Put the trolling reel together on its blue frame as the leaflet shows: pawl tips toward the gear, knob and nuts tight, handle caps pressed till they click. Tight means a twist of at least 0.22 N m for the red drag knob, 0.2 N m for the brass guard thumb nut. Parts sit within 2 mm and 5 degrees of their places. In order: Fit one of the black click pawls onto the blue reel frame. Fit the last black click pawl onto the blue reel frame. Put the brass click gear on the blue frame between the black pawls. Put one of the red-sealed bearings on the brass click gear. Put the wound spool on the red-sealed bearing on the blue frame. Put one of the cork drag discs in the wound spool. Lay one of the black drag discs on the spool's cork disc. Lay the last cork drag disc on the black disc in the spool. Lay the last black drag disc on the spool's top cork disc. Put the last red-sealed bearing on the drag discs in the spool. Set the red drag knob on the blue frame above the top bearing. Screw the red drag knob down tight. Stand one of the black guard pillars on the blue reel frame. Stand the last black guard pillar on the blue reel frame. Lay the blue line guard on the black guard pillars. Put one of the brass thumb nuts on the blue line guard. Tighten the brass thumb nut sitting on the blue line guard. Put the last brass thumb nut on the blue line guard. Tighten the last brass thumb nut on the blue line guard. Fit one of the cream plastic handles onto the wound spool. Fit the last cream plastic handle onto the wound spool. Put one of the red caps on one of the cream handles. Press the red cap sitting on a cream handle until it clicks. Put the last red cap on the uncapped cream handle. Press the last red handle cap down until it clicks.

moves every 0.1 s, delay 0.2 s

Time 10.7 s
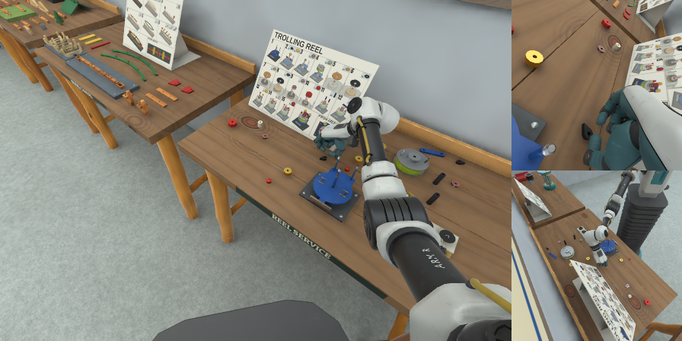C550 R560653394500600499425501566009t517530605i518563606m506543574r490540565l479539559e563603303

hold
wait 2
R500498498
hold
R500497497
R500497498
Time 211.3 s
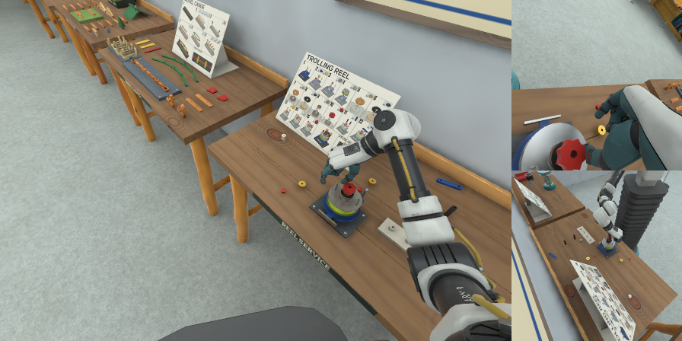C549 R560642360500600500400500506029t509518624i515580626m507544574r490540566l478539559e584611284

R499498481t509495501
R492498483t507501501
R487499489t501506500
R485499494t499508500
R484499500t497507500
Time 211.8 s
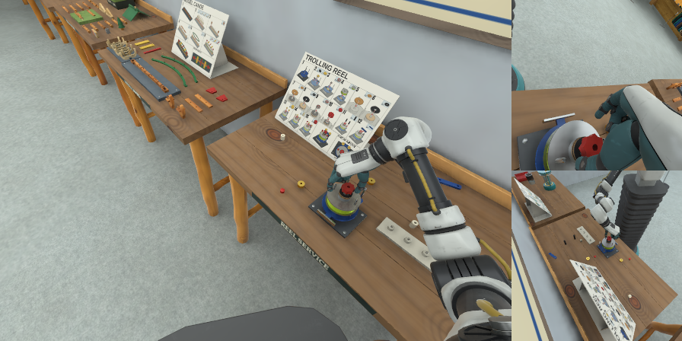C549 R560642353500600500400500506042t518506625i515580626m507544574r490540566l478539559e589611278

R484498506t497509500
R486498512t495510499
R491499516t492509499
R499499518t489506499
R506500517t489500499
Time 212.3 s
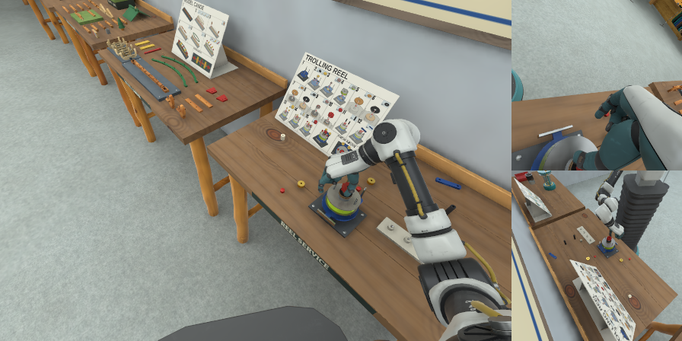C549 R554642355500600500400500507032t522515624i515580626m507544574r490540566l478539559e582614282

R513500512t492496500
R516499506t495492500
R517499498t499490501
R515498493t502491501
R511498487t504491501
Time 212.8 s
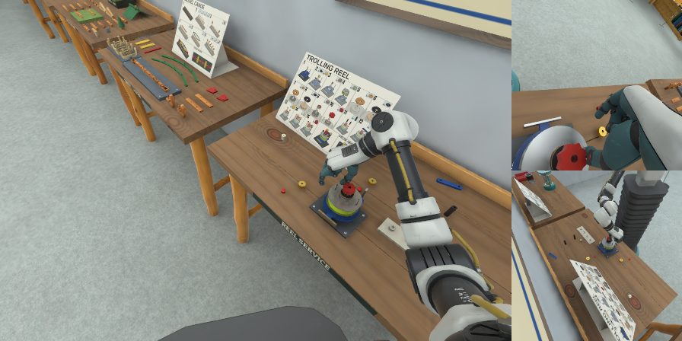C549 R558643360500600500400500506027t509520623i515580626m507544574r490540566l478539559e582611284

R507498484t507493501
R502499488t509496501
Rt510500501
Rt509503501
Rt508505500
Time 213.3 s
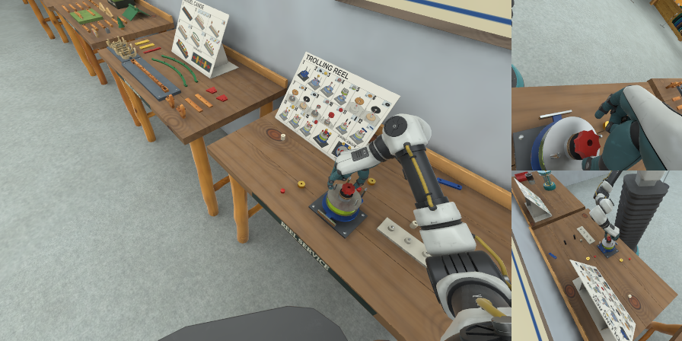C549 R562643356500600500400500506040t511507624i515580626m507544574r490540566l478539559e587610280

Rt506507500
R498498496t504509500
R495498491t503510500
R491498487t502511500
R486498489
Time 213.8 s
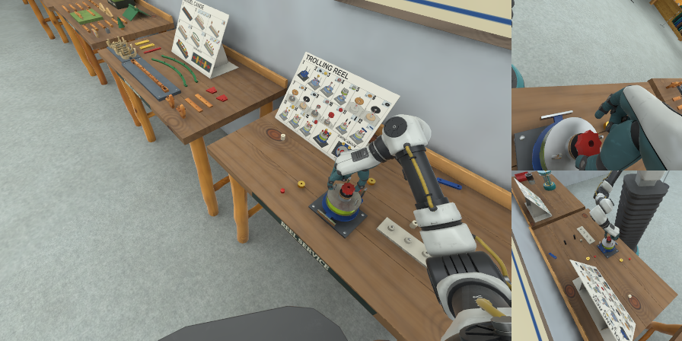C549 R562643355500600500400500506040t517507624i515580626m507544574r490540566l478539559e588610279

R483498494t500511499
R481499501t498510499
R484499507t496508499
R488498513t495505499
R495499516t494501500
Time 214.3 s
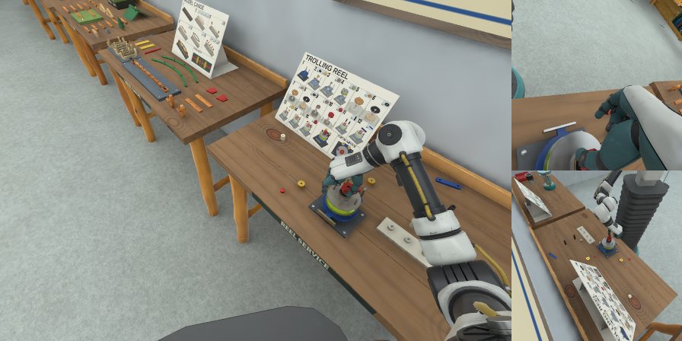C549 R556643353500600500400500507031t521517624i515580626m507544574r490540566l478539559e585614279

R501499515t495498500
R507499513t494495501
R512499509t495492501
R515499504t496490501
R517500498t498488501
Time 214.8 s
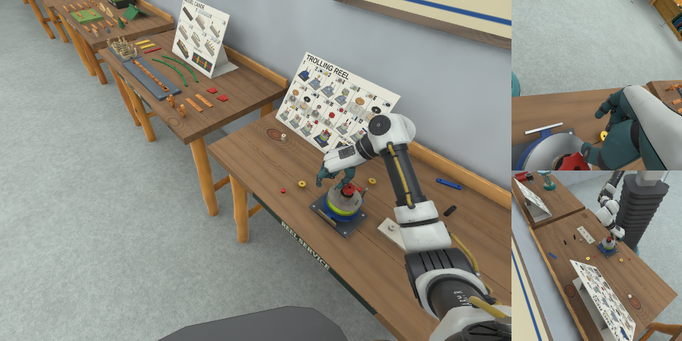C549 R555643360500600500400500507024t515523623i515580626m507544574r490540566l478539559e581613285

R516500491t501486501
R512499485t504487501
R510499484t508491501
R513499488t510496501
R514499494t507501500
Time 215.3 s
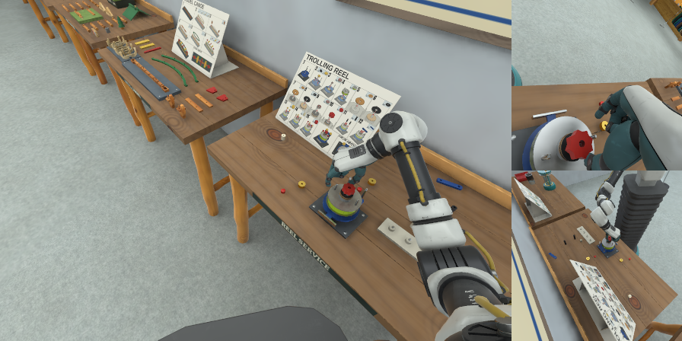C549 R562643357500600500400500506039t508509624i515580626m507544574r490540566l478539559e587610280

R509499498t501505500
Rt499506500
hold
hold
hold
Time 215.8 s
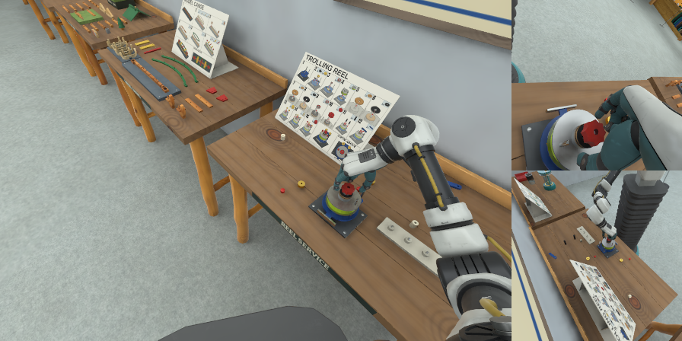C549 R567643356500600500400500507036t516511625i515580626m507544574r490540566l478539559e591608279

hold
hold
R499499500
hold
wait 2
Rt499508500i500491500
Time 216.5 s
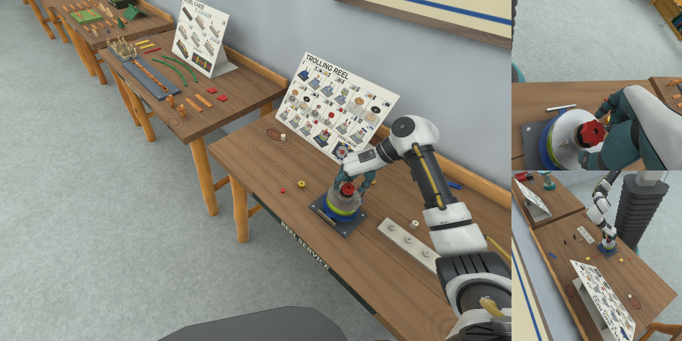C549 R567644356500600500400500506035t516513625i515580626m507544574r490540566l478539559e591608280

Rt499510500i500488500
Rt500510500i500487500
Rt500511500i500494500
Rt500501499i500496499
Rt501508497i502488496m500500498r500500498l500500499
Rt502518494i503478492m500500497r500500497l501500497
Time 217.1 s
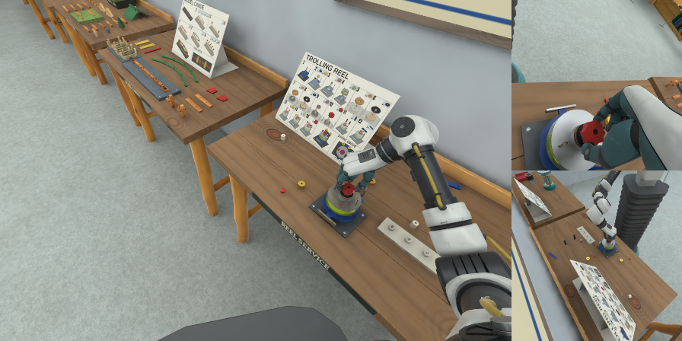C549 R567643356500600500400500506018t515524625i515570626m507544574r490540566l478539559e591608280

Rt502524493i504473491m500500497r500500497
R500498499500508500500t502523493m500500497r500500497l501501497
R500498499500528500500t502524493i504474491m500500497r500500497
R500498499500545499500i504474491m500500497r500500497l500500498
R500498499500551500500m500500497r500500497l500500498
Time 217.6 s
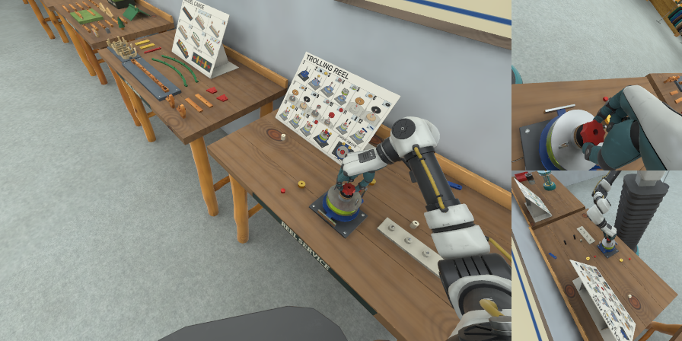C549 R567644356500600499403500522016t515525624i515568625m507544570r490540561l479540555e594608275

R500498499501550500500
R500498499501550500500t504524492m500500497r500501497l500501498
R500498499501551500500
R500498500500552500500m500500497l500501498
R500498500500554499500t506523493m500501498r499501499
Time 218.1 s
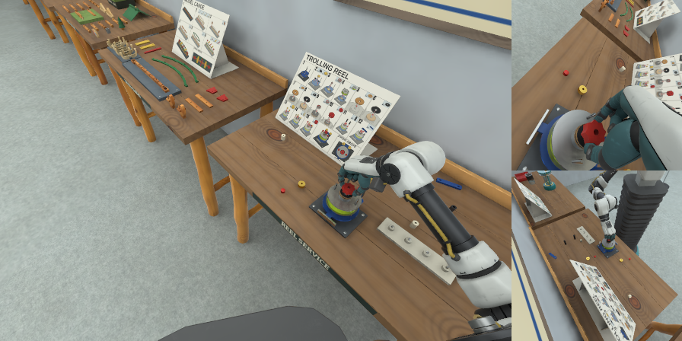C549 R567644356500600499447500585016t513525624i515568625m507544566r491541558l479541552e600609261

R500498500500554499500
R501497499500556499500
R501497498500552498500t508524493r500502499
R500497498499539498500
R500498499500498500500t511524492
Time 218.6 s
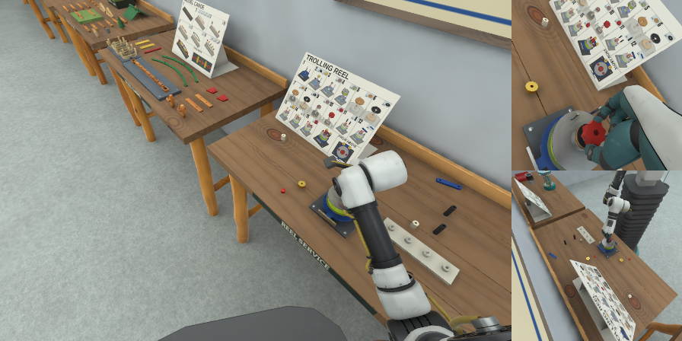C549 R567644356498600500545500589017t510525624i515568625m507545563r490542556l478541551e564630262

hold
R501498497
hold
hold
R498498498500508499500
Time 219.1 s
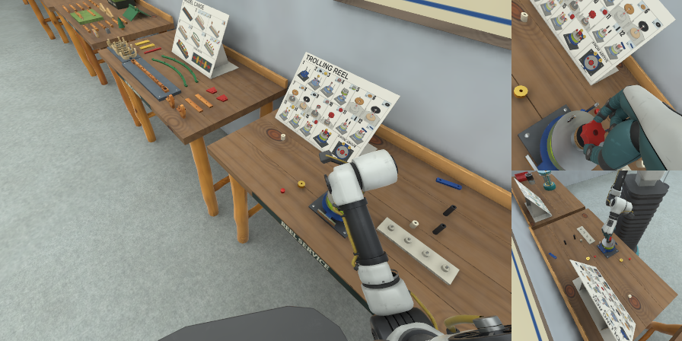C549 R566644356498600501543500590017t513524624i515567625m507545563r490543556l478541551e564630262

R499498498500514499500
R499498498500511500500
R499498498500505500500t512525492
hold
hold
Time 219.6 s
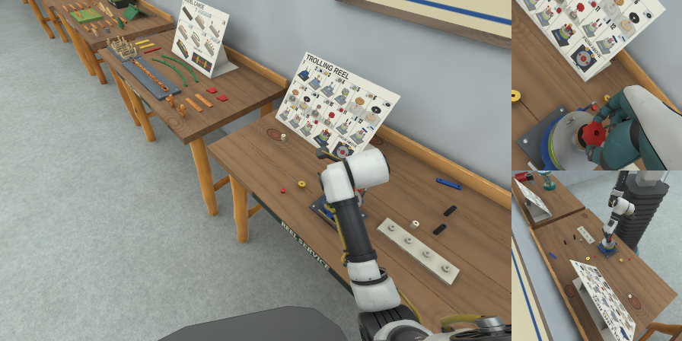C549 R567644356498600501554500584017t510525623i515567625m507545563r490543556l478541551e559631263

R500497498t511519495i502481494
R500496498t504507499i501493499
R500493498t500499500i500501500
R500489498t500497500i500503500
R500480499500500499500t500495500i500504500
R501474500500499499500t502495500i499504499m500499505r500498504l500500503
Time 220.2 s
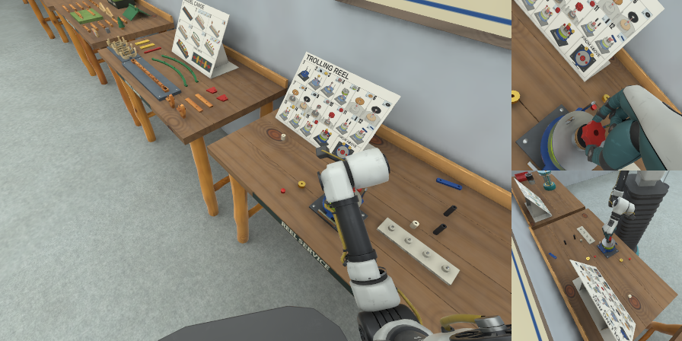C549 R567643356498600501555500584019t510523624i516570626m507545563r490543556l478541551e559631264

R509475503500495500500t503497501m500498507l500499503
R519482506499491500500t504499501m500499507r500498507l501498506
R530489509500487500500m499500506r500500504l500499504
R537497510500484500500r500500504l500500503
R538502509500482500500l500500502
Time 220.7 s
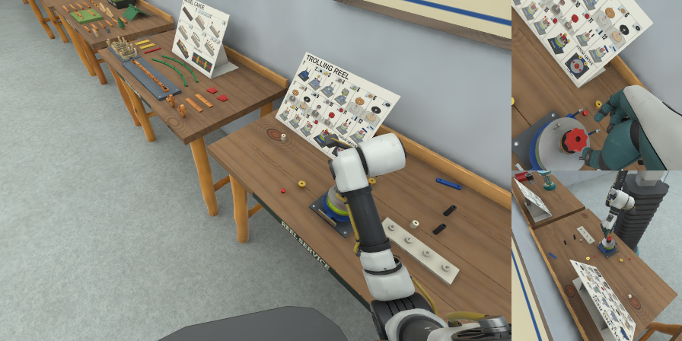C549 R572633358499600500548500588026t513518624i515575625m507543571r490541562l479540556e575625268

R536504509500481500500m500500501r500500502
R532505508501481500500t501500500
R531506507501481500500r500499501l501500501
R530507504500481500500r500499501
R531507502500481500500l500499501
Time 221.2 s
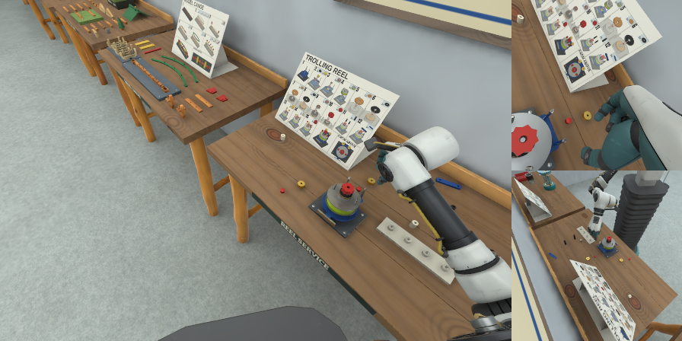C549 R589635362500600499520501598026t514519624i515575625m506543574r490541565l478540558e601607262

R530506498501481500500
R529506495501481500500
R528506492501481500500
R527507490500481500500
R526506487500482500500
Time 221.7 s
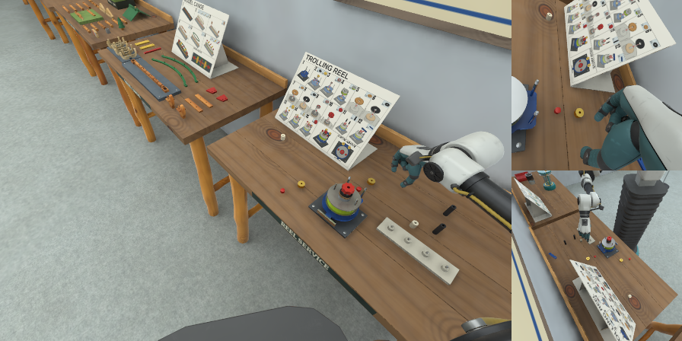C549 R606639362500600499483501599026t515519624i515575625m506543574r490540566l478539560e619579259

R525506484500482501500
R525506481500481500500
R523506478500481500500
R523506476500480500500
R523507474500480500500
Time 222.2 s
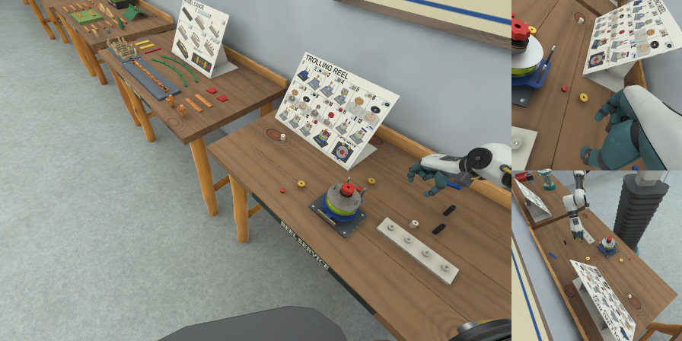C549 R620644355500600500452500588026t515519624i515575625m506543574r490540566l478539560e622567261

R523510471500481500500
R524512471500481500500
R523517472500483500500
R518522476500485500500
R510522484500490499500
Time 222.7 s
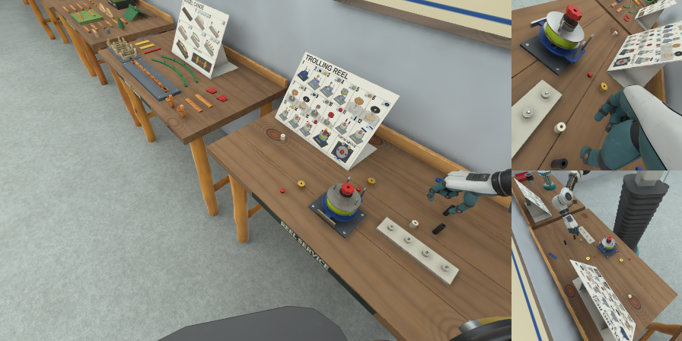C549 R634649342500600500426500567026t515519624i515575625m506543574r490540566l478539560e620574262

R502519493500494500500
R499509498
R498502499
hold
hold
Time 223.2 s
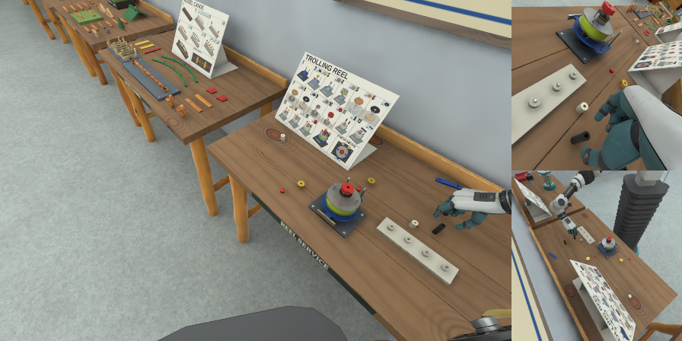C549 R638659337499600501418499557026t515519624i515575625m506543574r490540566l478539560e615584265

hold
hold
R497497499
hold
hold
hold
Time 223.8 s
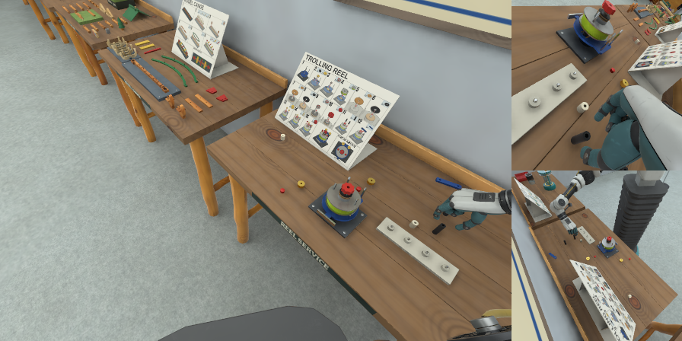C549 R638659337500600501418499557026t515519624i515575625m506543574r490540566l478539560e615584265

R500502500t500505500i500496501
R500508500
R498514500t500505500i500495500
R498515499499500499500
R497511499t501511498i502488498m500500499r500500499l501501498
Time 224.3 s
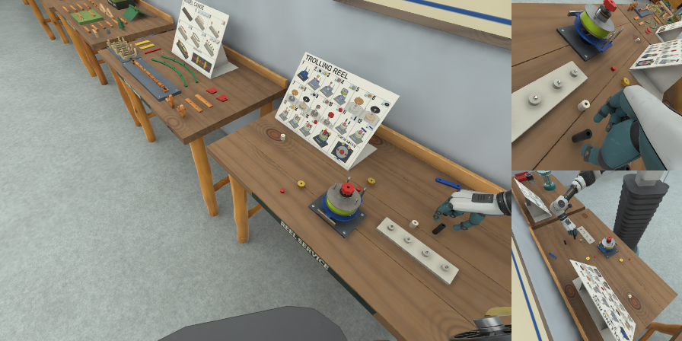C549 R639662337500600501418499557019t515523625i515572626m506543574r490540566l478539560e613587268

R497505499t500504499i501495499m500500501r500501500l501500500
Rt501513497i502487497m500500498r500501498l500500498
Rt499496501i498504501m500500501r500500501l500500501
R497498498i498506501
Rt499492502i498508502
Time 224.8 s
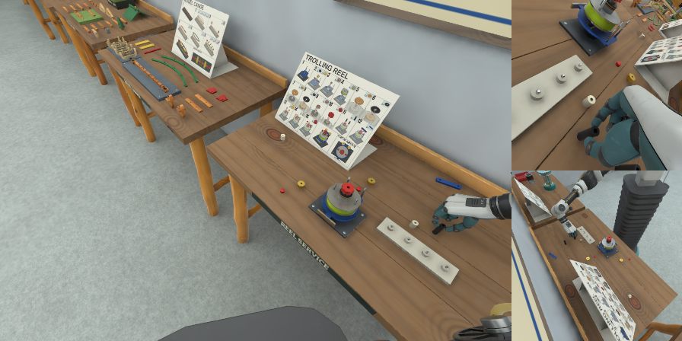C549 R639666337500600500418500557004t516533623i516561624m506543573r490541565l479539558e610590271

Ri500503501
Rt500506500i500496500
Rt500508500i500493500
Ri500494500
Rt500506500i501494500
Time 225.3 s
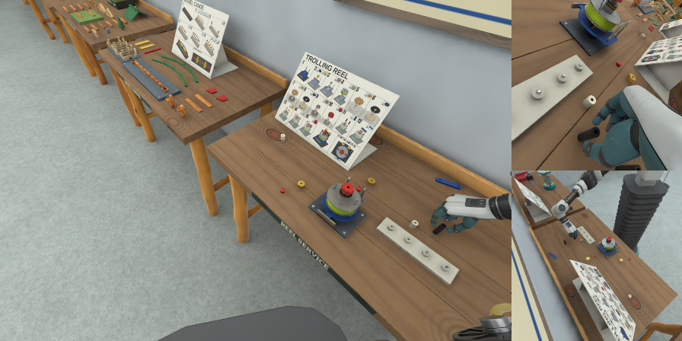C549 R638666337500600500418500557011t515529625i515566626m506543574r490540566l479539560e610590270

Rt500505500i501493500
Rt501504499i501495499r500500499
Rt501508497i501491497m500500497r500500497l500500498
Rt501510496i501491496l501500497
Rt501512496i502489496m500500497r500500497
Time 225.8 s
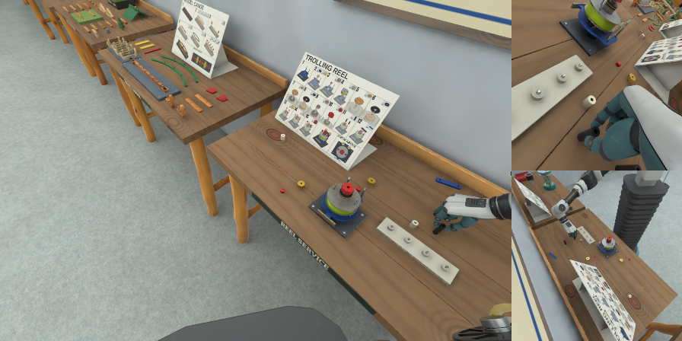C549 R639666337500600500418500557002t515534625i516559626m506543574r490540566l479539560e610590270

Rm500500497r500500497l501500497
Rm500500497r500500497
Rm500500497r500500497l500500498
Rm500500497r500500497l500500498
hold
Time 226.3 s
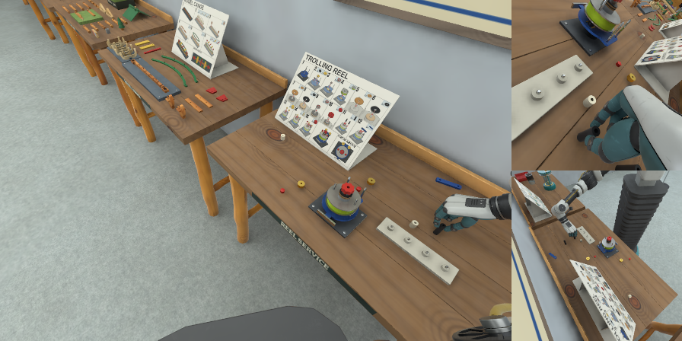C549 R638666337500600500418500557001t515535624i516559625m506544569r491540560l479539555e610590270

R498496499m500500497r500501498l500501498
R498495498
R498491498m500500497r499501498
R498488498
R492484502i501489497m500501498r499501499l500501499
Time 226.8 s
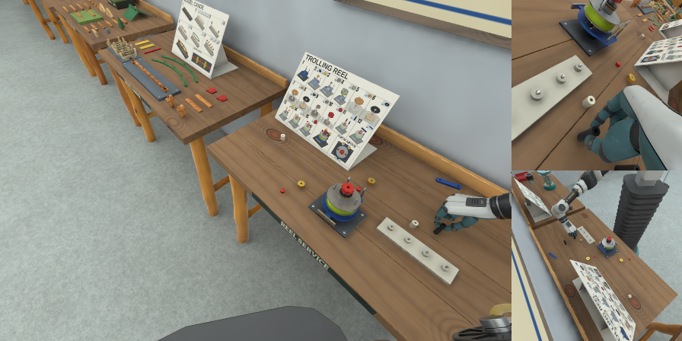C549 R639665337500600500418500557002t515535624i516559625m506544564r490541557l479540552e611589269

R484480506
R472477513
R461476518r500502499l500501499
R455477521
R454478522
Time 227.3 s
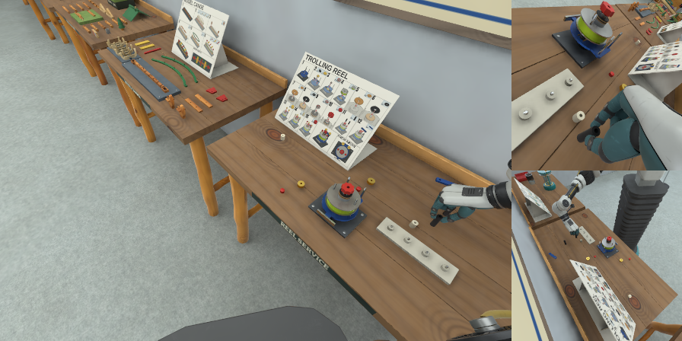C549 R628656343501600500418501557002t515535624i516559626m506545562r490542556l478542551e616583263

R453478523
R454479523501500501500
R454479523
R453479523
R452479523
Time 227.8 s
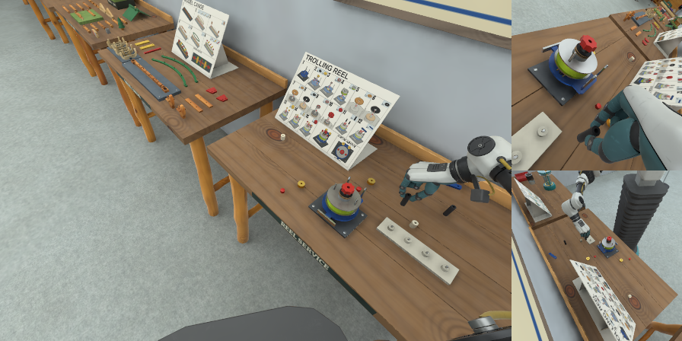C549 R606646354500600500418500557002t515535624i516559626m506545562r490543556l478542551e614586265

R453479523
R453480523
R455481522
R460486520
R467491516
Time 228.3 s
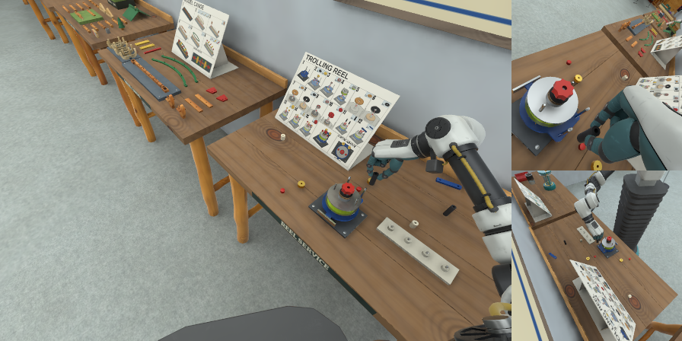C549 R582636366500600500418500557002t515535624i516559626m506545562r490543556l478542551e601600276

R479501509
R490508503
R498508500
hold
hold
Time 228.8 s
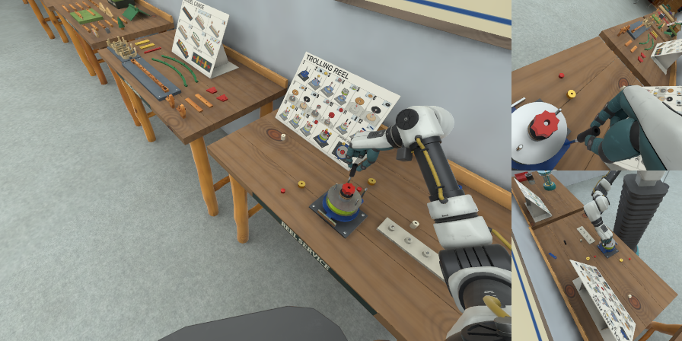C549 R573637371500600500418500557002t515535624i516559626m506545562r490543556l478542551e591606282

hold
hold
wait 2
R500499499
hold
hold
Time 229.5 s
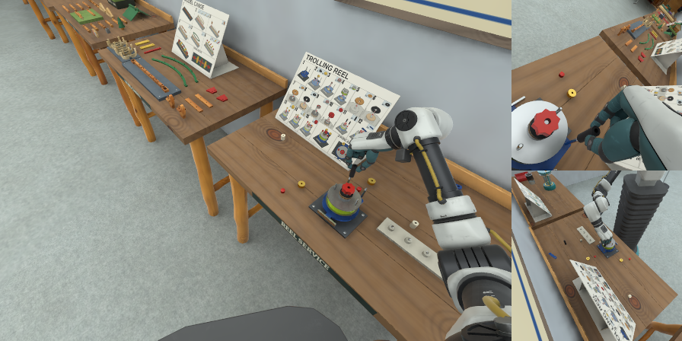C549 R573637371500600500418500557002t515535624i516559626m506545562r490543556l478542551e591606282

hold
R500499499501500501500
R501500499503500504500
R501501499503500505500
R500502499502500503500
R499501499
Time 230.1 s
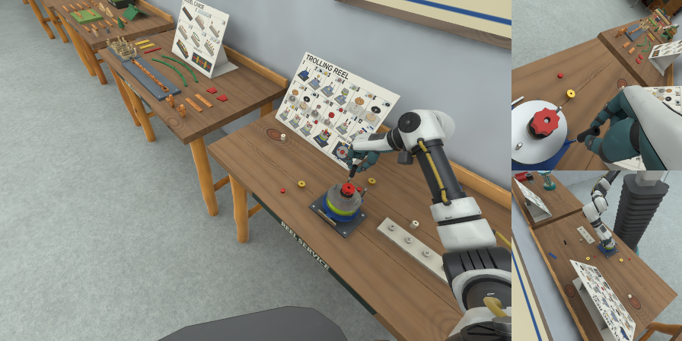C549 R574638371496600503418495557002t515535624i516559626m506545562r490543556l478542551e594606280

R499501499
R499501499
R499502499
R499503499
R499504499
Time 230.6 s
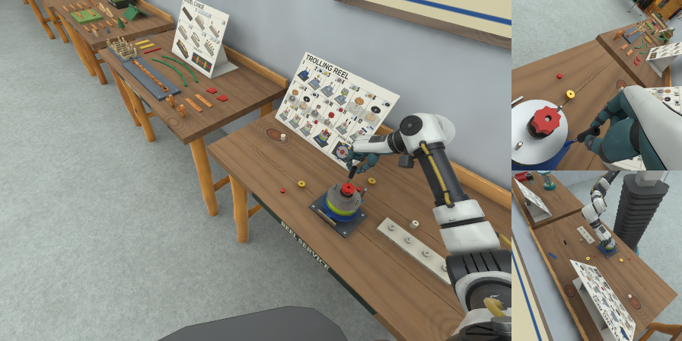C549 R574640371495600504418494557002t515535624i516559626m506545562r490543556l478542551e594606279

R499504499
R499502499
R499501499
R499501499
R499501499
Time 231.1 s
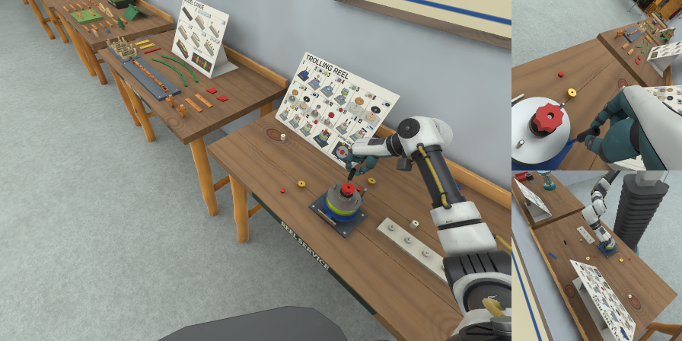C549 R574642371495600504418494557002t515535624i516559626m506545562r490543556l478542551e593607279

R499501499t500510497i502488496
R499501499
hold
hold
R499509499
R499517499
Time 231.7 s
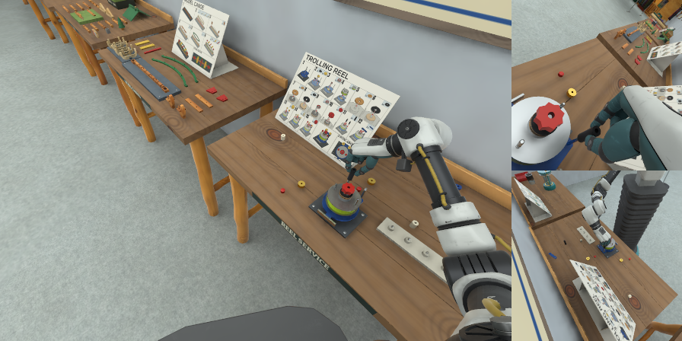C549 R574642371495600504418493557002t515535624i516559626m506545562r490543556l478542551e593607279

R499525499
R499524499
R499521499
R499514499
R499506499
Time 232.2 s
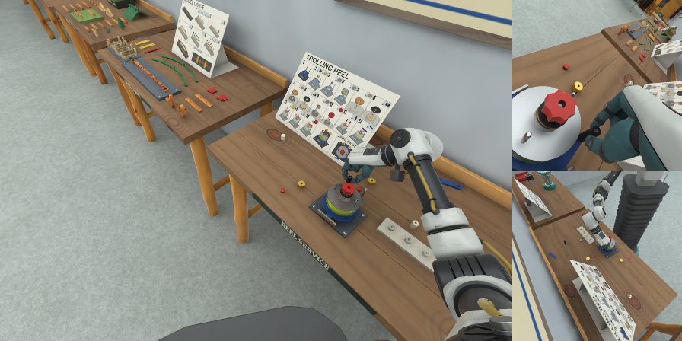C549 R574654371495600503418494557002t515535624i516559626m506545562r490543556l478542551e589610279

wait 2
Rt501508498i501491497
R499496499t500503499i500497499
R499494499t500499500i500501500
R500490499t500497500i500503500
R500481499500501500500t500495500i499505500
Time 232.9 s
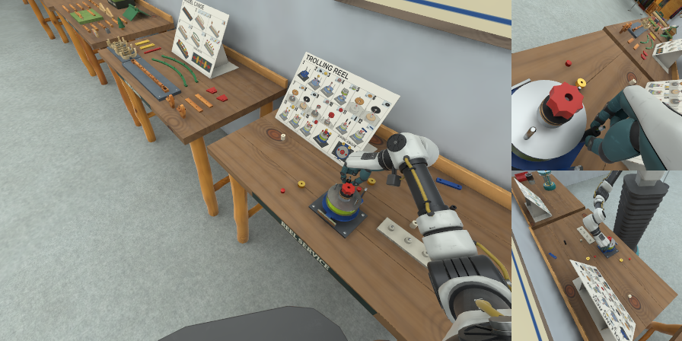C549 R574655371495600504418494557003t514534624i516560626m506545562r490543556l478542551e588611279

R502471498t500492500i499509499m500499505r500498504l500498503
R512468496500504500500i500506499l500499503
R525471493500507500500t501497500i500503500m500499508r500498507l501498505
R539477489500510500500r500500504l501499503
R549481487500513499500m500501504r500500504
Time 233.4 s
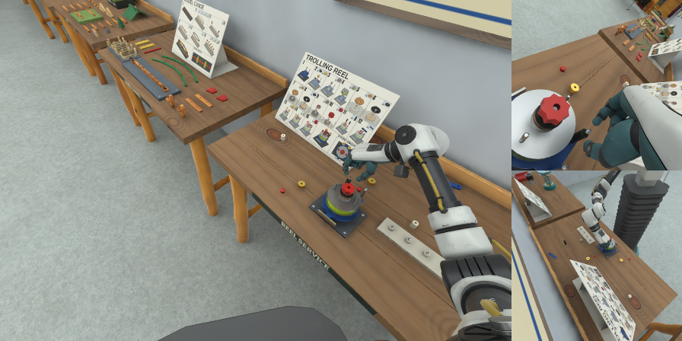C549 R577644370495600504420494560015t514526624i515568625m507543567r490541559l478541553e597605276

R553487487499515499500i500499500m500500502l500500502
R553491487499517499500m500500502r500500502
R554495487499518499500m500500502r500500502l500500502
R555498487499519499500
R554503487499519499500r500499501l501500501
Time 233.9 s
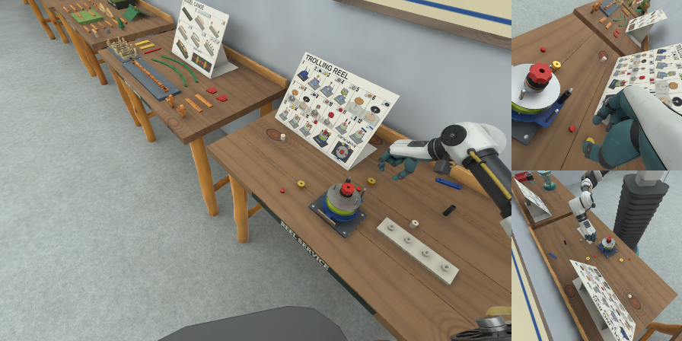C549 R603638365497600504438495578015t515526624i515568626m507543573r490541565l478540557e615584265

R553506487499518499500l501500501
R553510487498518499500
R551513488498517500500
R551517487499517499500
R550520487499515499500
